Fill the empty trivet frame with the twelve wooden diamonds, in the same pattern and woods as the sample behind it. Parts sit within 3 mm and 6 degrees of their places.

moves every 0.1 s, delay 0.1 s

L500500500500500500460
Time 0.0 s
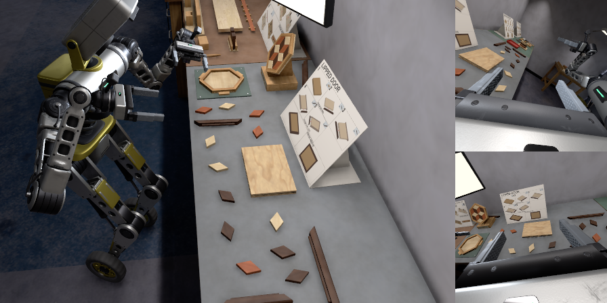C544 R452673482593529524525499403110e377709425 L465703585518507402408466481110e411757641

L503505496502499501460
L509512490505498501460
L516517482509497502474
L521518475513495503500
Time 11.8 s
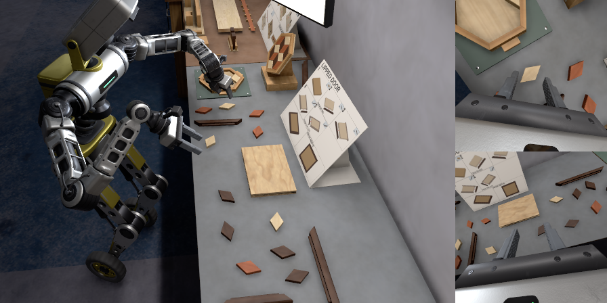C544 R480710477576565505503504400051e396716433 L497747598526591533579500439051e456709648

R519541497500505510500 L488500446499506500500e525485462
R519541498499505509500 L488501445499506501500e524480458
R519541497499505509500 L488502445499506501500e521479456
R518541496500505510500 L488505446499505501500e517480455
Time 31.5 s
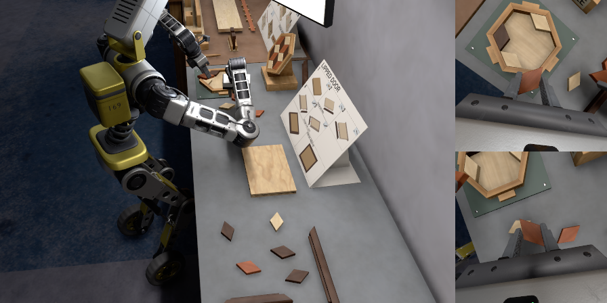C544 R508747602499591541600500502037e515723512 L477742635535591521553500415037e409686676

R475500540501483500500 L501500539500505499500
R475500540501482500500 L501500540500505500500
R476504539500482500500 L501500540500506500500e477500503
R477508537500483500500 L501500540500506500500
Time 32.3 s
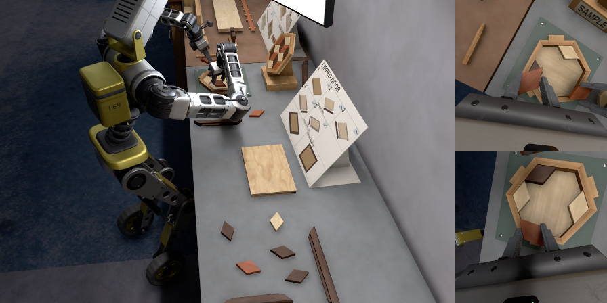C544 R488752634478591535585500553037e508721546 L478742670538591516538500408037e388689681

R496505505 L501500539501505500500
L501499538500505500500
L501499535500505500500
L501500530501505500500
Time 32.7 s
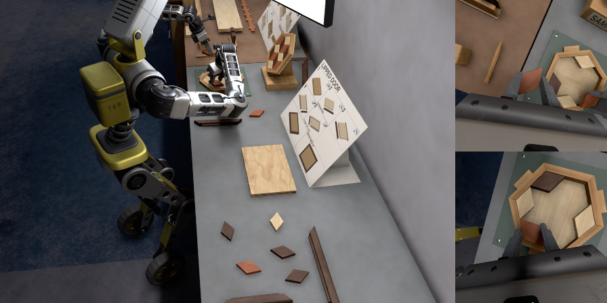C544 R486754638475591534581500559037e506721549 L479742687539591512530500405037e385691681

L501500521501504499500
L500500514500503499500
L500500507500501500500
hold
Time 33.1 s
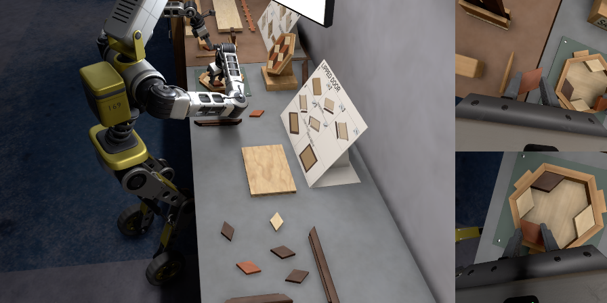C544 R486754638475591534581500559037e506721549 L479742697541591510524500403037e386691681

hold
hold
R500503500499499500500
R500505500
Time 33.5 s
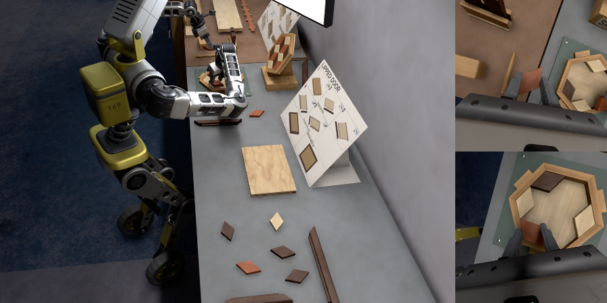C544 R486754637475591534581500559037e506721549 L480742698540591510524500403037e386691681

R500505500
R500505500
R500505499
R499505498500500500490
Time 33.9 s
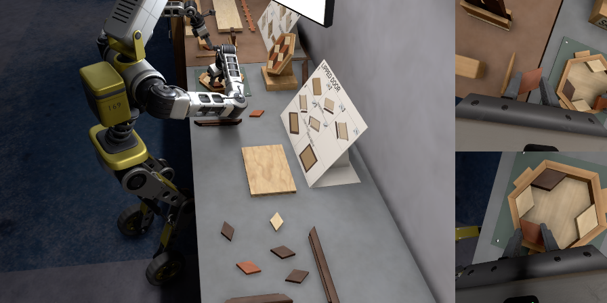C544 R486756637475591533580500560037e506722549 L480742698540591510524500403037e386691681

hold
R499502499500500500510
R499501500500500500506
hold
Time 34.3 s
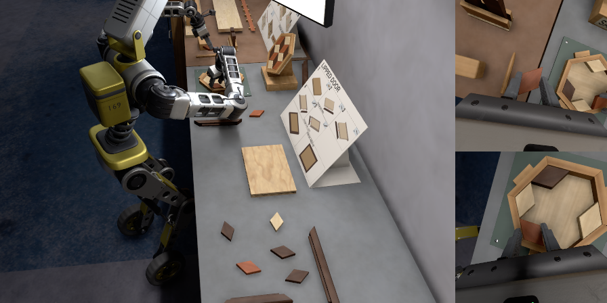C544 R486758637475591533580500560047e506723548 L480742698540591510524500403037e386691681

hold
hold
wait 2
R501491498500503500508 L501501499
R503482494500507500500 L502501497500501500500
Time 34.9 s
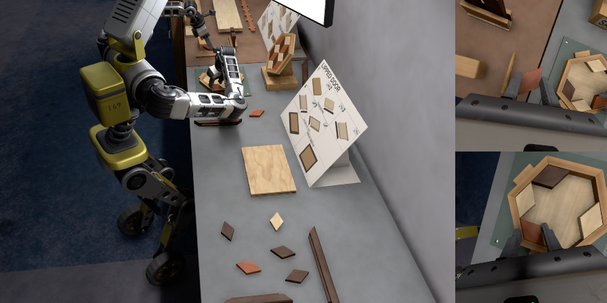C544 R485758637475591533581500559043e506723549 L480742698540591510524500403037e386691681

R508476484500511500500 L503501495
R512476474501513500500 L504501494500501500500
R517483464501514500500 L505501493
R520493458500514500500 L506501492500501500500
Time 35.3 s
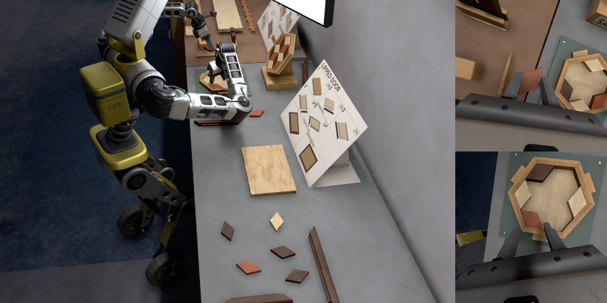C544 R489748628482591538589499545051e510721542 L481743695540591510523500403037e387692681

R521499453499514500500e510507453 L506502492
R521500451500514501500 L505502492500501500500e506498500
R521501450500514501500 L505501492e505496499
R522501450500514500500 L506501492500501500500
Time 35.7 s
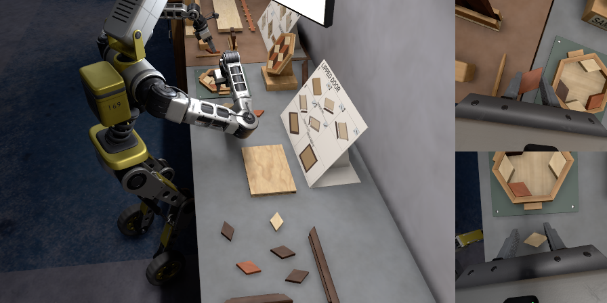C544 R498746608490590542597500524051e514722521 L483743692540591509522500402037e389691681

R522502450499514500500 L506501493
R521499450500514500500e493487442 L506500493500501500500
R520501450500513501500e488486442 L505501492
R521501450500513501500 L506502492500501500500
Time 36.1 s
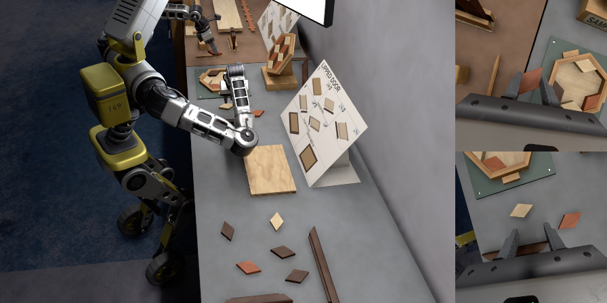C544 R507746585499590543600499503051e513721497 L486744689540591509520500402037e391690681

R520501450499514500500 L505503493500501500500
R520500449499514500500 L505502493500501500500
R519500449500514500500 L505501492
R519500449500514500500 L506501491500501500500
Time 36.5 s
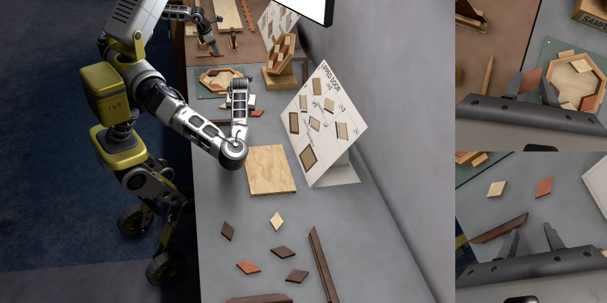C544 R516747563508590542598500482051e505712472 L488745685540591508519500402037e394690681

R519500449500514500500 L506501492
R518500448500514500500 L506502492500501500500
R517500448500514500500e460445475 L506502492
R517500448500514500500e461453483 L505501492500501500500
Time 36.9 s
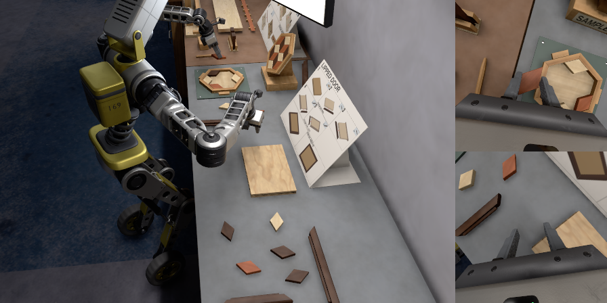C544 R523747540517590540592500461051e489690454 L491745681540591508518500402037e396690680

R518500447500514500500e463462488 L505501493500501500500
R517500447500514500500e466469492 L506501493500501500500
R515500447500514499500e469476496 L506502492500501500500
R515500448500514499500e472483496 L506502492
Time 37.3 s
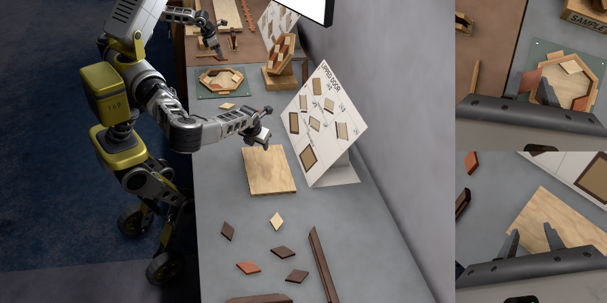C544 R530747517525590536582500443051e472673448 L493746678540591507516500401037e399690680

R514500447500514500500e476489497 L505501492500501500500
R514500447500514500500e479493497 L506501492
R513500447500514500500e482496497 L506501492500501500500
R513500447500514500500e485498497 L505501493500501500500
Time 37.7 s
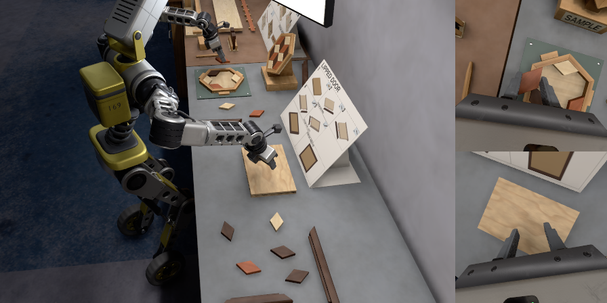C544 R536747494533589530568500426051e461667447 L496747675540591507515500401037e402690679

R512500446499515500500e488501498 L505502492500501499500
R512500446499515500500 L506502492500501499500
R511500446500514500500 L506501492500501500500
R511500446500514500500 L506501493500501500500
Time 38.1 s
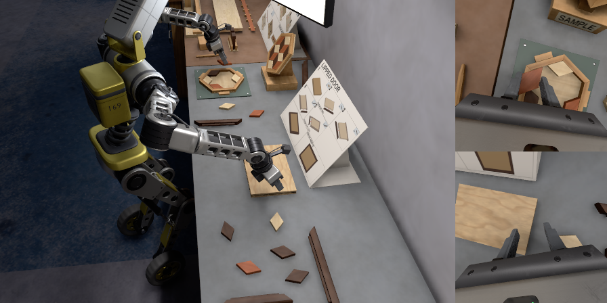C544 R541747470539590522550500413051e455668446 L498747671541591506514500401037e404691679

R510501446499514500500 L505502493500501500500
R510500447499514500500 L505502493500501500500
R510500446500514499500 L505506493
R509500446500514499500 L504512494500501500500
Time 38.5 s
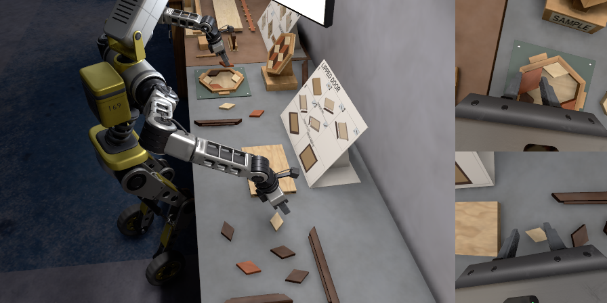C544 R545747447542590514530500405051e455670445 L500748668541591505512500401037e407691678

R509500446500514500500 L502515496
R509500446499514500500 L501515499
R509501446499514500500 L501509499
R508501447500515500500
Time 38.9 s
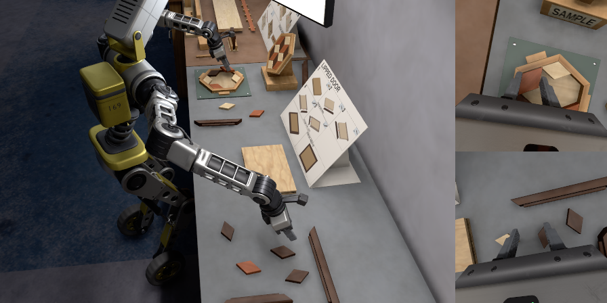C544 R548747423545589505510500400051e459674444 L501754666541591505511500401037e408693677

R507505451500515499500 L500500500
R506510457499514499500
R505514466499512500500
R504515476499510500500
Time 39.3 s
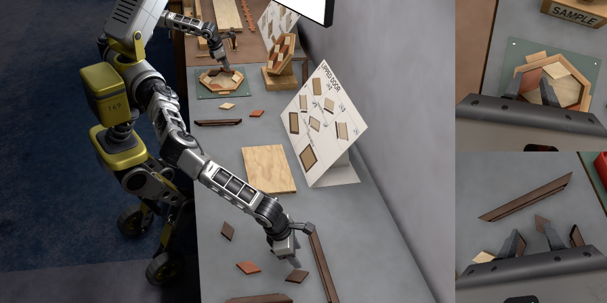C544 R551750402545589495488501401051e467682445 L501755666541591505511500401037e409694677

R503514487499506500500
R501511494499503500500
R500506498
hold
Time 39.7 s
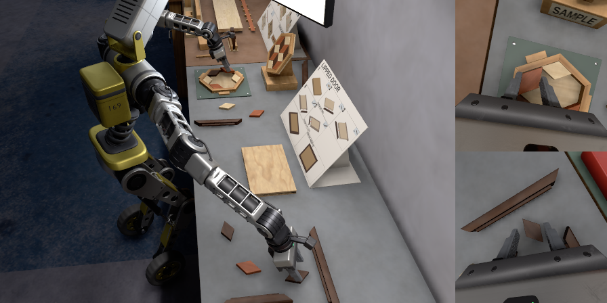C544 R552755397545589491481500402051e473687446 L501755666541591505511500401037e409694677

hold
R500500500
hold
Re497505498
Re494509497
Re493511497
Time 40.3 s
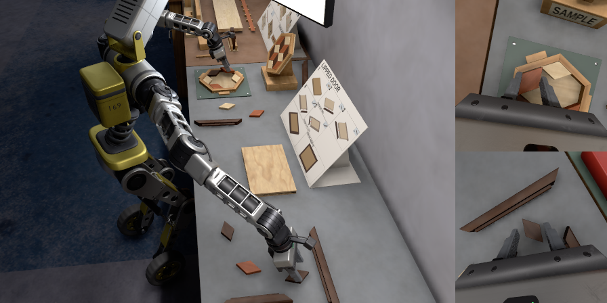C544 R552755397545589491481500402051e473687445 L501755666541591505511500401037e409694677

Re496511497
Re495511498
Re495511498
Re496512499 Le500500501
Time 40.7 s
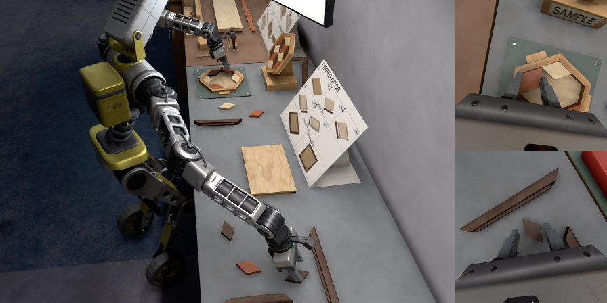C544 R552755397545589491481500402051e470692444 L501755666541591505511500401037e409694677

Re497512500
Re497513500
hold
Re498512501
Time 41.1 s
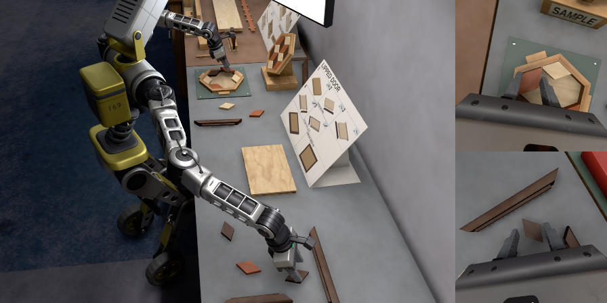C544 R552755397545589491481500402051e469698444 L501755666541591505511500401037e409694677

hold
Re500508501
hold
hold
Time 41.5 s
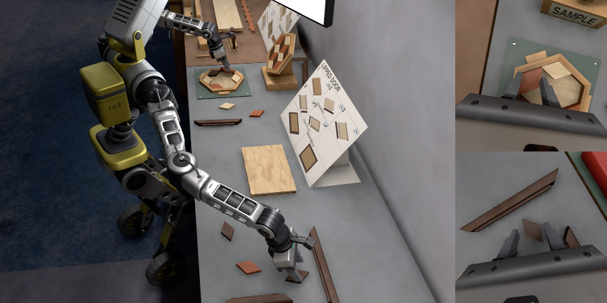C544 R552755397545589491481500402051e469702444 L501755666541591505511500401037e409694677

R500501499 L500500500500501501500
R501506500 L501500501499501508500
R503512500 L501500501498500513500
R503514500 L501501500498500510500
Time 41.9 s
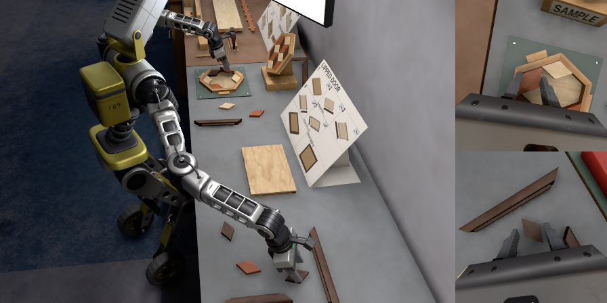C544 R552757397544589491481500402051e469702444 L501755667537593504511500401037e411693676

R501511500 L500503500
R500507501 L500502500500500501500
R500504500 L500502500
L500502500501500497500
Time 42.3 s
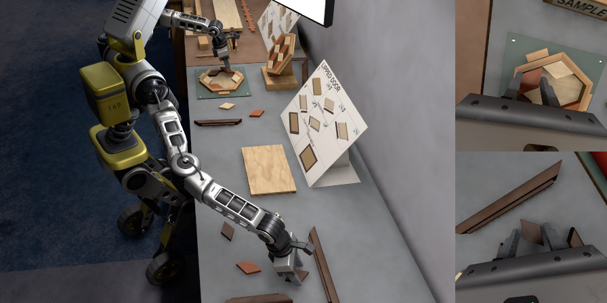C544 R552762397544589491481500402051e471703445 L502755667528596503511500401037e415693674

L500504500501500494500
L499504501501500493500
L499504501501500492490
L499503501500500493500
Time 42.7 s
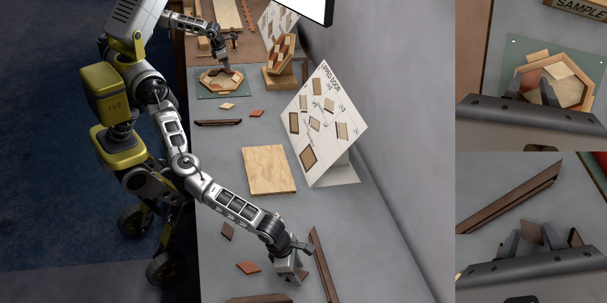C544 R552762397545589491481500402051e471704445 L502757667535594504511500401037e412694676

L499502500500500496500
L500500500
hold
R500500500500500500483 L500500500500500500510
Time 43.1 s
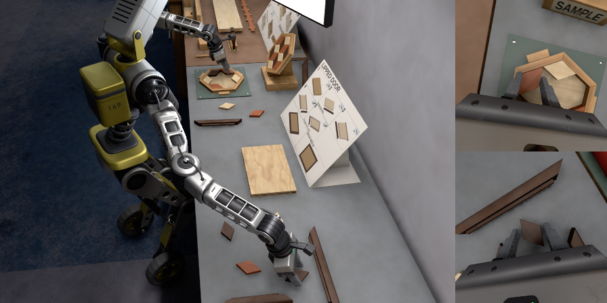C544 R552762397545589491481500402051e471704445 L501758667541591504511500401037e409695677

L500500500500500500506
hold
R500500500500500500494
hold
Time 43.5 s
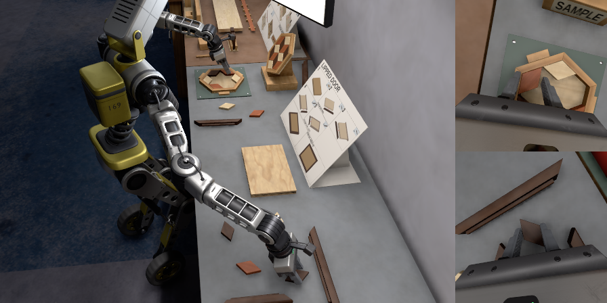C544 R552762397545589491481500402037e471704445 L501758667541591504511500401043e409695677

hold
R500491503 L500491500500501500508
R500482507500499500500 L500482501
R498477517 L498476501
R497476525500498500500 L496476501
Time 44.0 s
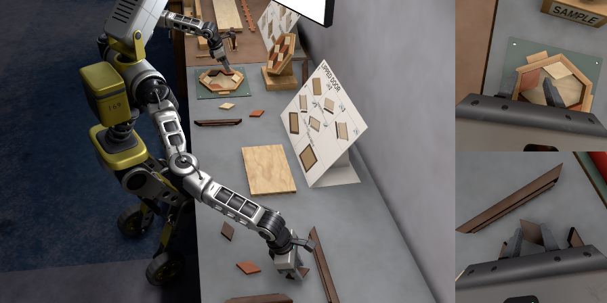C544 R552758399545589491481500402037e469702444 L501754667541591504510500400051e408694677

R498483519 L498484501
L500495501
hold
L500500500
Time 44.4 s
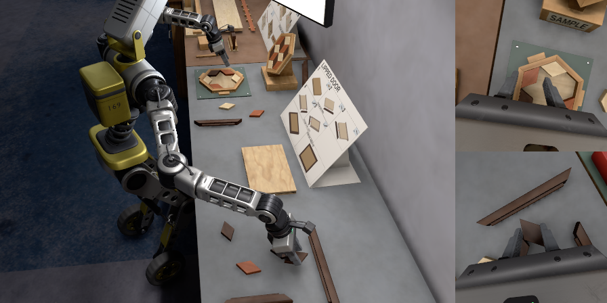C544 R552751406545589492483499402037e462700442 L500747668541591504510500400051e407691678

R500498504 L499499500
R499491522e487502498 L497491502
R497485541500499500500 L495483503500501499500
R495488551500498500500 L494487504
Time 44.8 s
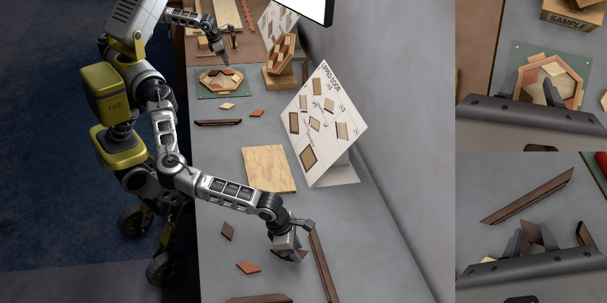C544 R552750410545589492483500401037e460700442 L500745668541591504510500400051e406690678

R494496554501498500500 L494496504500501500500
R495501555501498500500e488498498 L494500503
R495501555501498500500e492499499 L494500503
R494500555500498500500e498501500 L494499504
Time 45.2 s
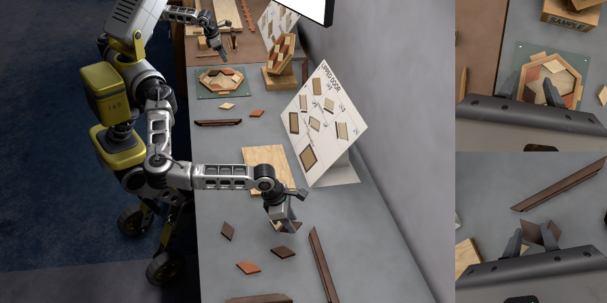C544 R550747433546589493485500401037e453698441 L497742669542591504508500400051e403690679

R493500555500498500500 L494499504500501500500
R493501555501498501500 L493502504
R493501555501498501500 L493501504
R494500555500498500500e515498502 L494500503500501500500
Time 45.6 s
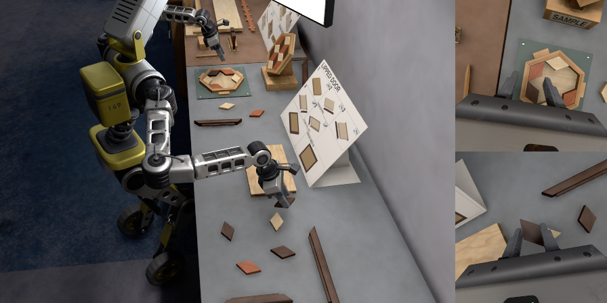C544 R547747457546589494488500401037e453697441 L494742671542591503508500400051e400690679

R493500554500498500500e518500503 L494499503
R492500554501498500500e521499504 L494500504
R492500554501498500500e527499507 L494500504
R491500554500498500500e531499509 L494501503500501500500
